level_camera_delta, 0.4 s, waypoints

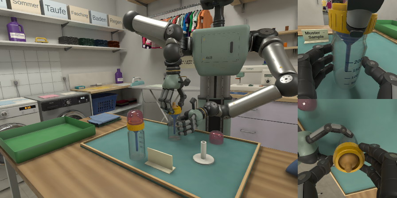R 102 186 731, 1 100 -1, -83 0 -56, 53, tips 0 -33 144, 23 29 146, 0 37 147, -23 29 146. L 106 268 732, -84 17 -51, -52 0 86, 51, tips 0 35 144, 23 -33 146, 0 -34 146, -23 -34 146. Base. Camera 337, -1 19 98, 100 5 0

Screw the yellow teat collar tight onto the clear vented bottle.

R500507498501597499486t500530490i500486496m500474494r500486497 L500500500500500500485t500470491i500518495m500518496r500517496 B500500500
